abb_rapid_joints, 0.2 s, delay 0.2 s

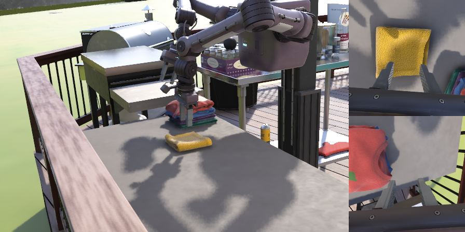R joints 131 56 -124 135 -69 -9 75, 441 -205 1000, 42 0 -91, 91 0 42, 40. L joints 107 27 -119 99 -59 14 -18, 486 80 900, 0 -13 -99, 0 -99 13, 48. Torso joints 717. Base. Camera 1063 1408 1375, -35 -89 -30, -92 39 -7
T_ROB_R: MoveAbsJ [130.6,55.6,-124.1,135.1,-68.6,-8.5,75.3], vmax, fine, tool0;
T_ROB_R: g_MoveTo 40.3;
T_ROB_L: MoveAbsJ [106.9,26.9,-119.2,98.8,-59.1,13.9,-18.0], vmax, fine, tool0;
T_ROB_L: g_MoveTo 48.0;
Set_torso [716.8];
Set_base [0.0,0.0,0.0];

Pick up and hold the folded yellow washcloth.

T_ROB_R: MoveAbsJ [130.5,55.6,-124.2,135.1,-68.5,-8.6,75.3], vmax, fine, tool0;
T_ROB_L: MoveAbsJ [106.9,33.4,-120.9,100.7,-55.5,14.4,-22.1], vmax, fine, tool0;
Set_base [0.0,0.1,0.0];
